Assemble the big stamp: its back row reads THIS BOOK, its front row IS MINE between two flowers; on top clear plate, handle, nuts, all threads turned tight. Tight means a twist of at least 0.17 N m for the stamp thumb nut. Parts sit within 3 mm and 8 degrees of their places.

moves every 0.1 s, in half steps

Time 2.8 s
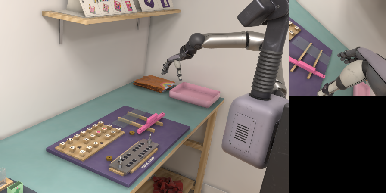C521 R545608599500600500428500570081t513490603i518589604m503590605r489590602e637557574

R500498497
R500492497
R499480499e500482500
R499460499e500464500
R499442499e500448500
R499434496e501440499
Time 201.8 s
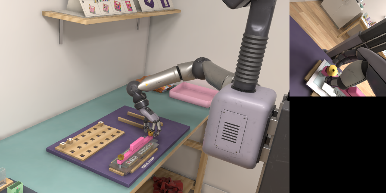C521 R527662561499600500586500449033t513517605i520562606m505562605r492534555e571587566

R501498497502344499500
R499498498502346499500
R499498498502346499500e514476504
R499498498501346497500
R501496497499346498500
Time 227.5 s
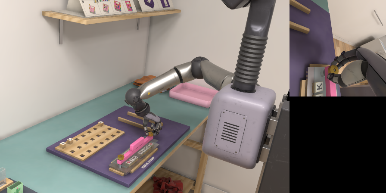C521 R527664561500600500596500528016t511525604i520553604m505555605r491536547e569587565

R502498495500572500500
R502498495500572500500
R502498495500572500500
R502498495500572500500t507523491m500488495
R501498493501572502500
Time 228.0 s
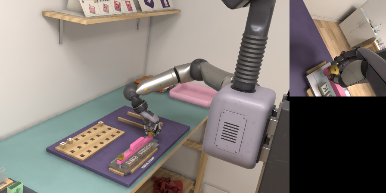C521 R527664561501600500598499480015t508526604i521553604m505555605r491536547e569589565

R501498493501572502500
R501498493501572502500t510523491
R499498494500574500500e531514508
R499498494500574500500
R500498496500574500500
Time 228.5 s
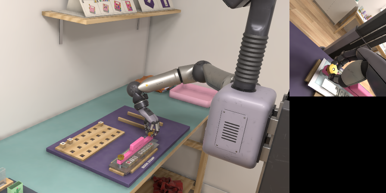C521 R527664560501600500577500437014t509526604i521554605m505552604r491536547e573591567

R502498499501568502500t508518494i498491498m500494498
R503498501501550502500t503506498i499497499m500499499
R504498500501530502500t501499500i500501500m500502501
Rt502497500i500502499m500504500
R503498501t502496501i500503500m500505501
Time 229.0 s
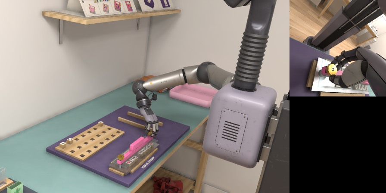C521 R527663560501600500554500416017t507524604i521555605m505553604r491536547e578592568

Rt502496500i500504500m500506500
Rt504493501i500506501m500506501r500499504
Rt505493500i499504500m500505500
Rt504496501m500504501r500500505
Rt502499500i499501500r501499505
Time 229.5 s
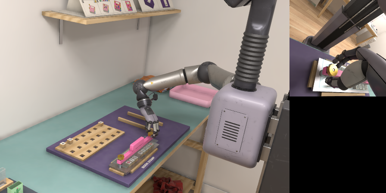C521 R527663560500600500553500415032t512516604i520561605m505561605r491535551e579592568

hold
hold
R501496497r500500501
Rr500500501
hold
hold
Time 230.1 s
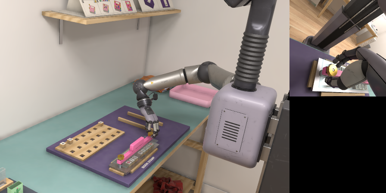C521 R527663560500600500553500415033t513517604i520562605m505562605r492534555e579592568

hold
R500478500t500491500i500509500m500509500
R501454502500496500500
R502424508500480500500i500507500m500507500
R502408517500462500500t500497500
R502402530500440500500
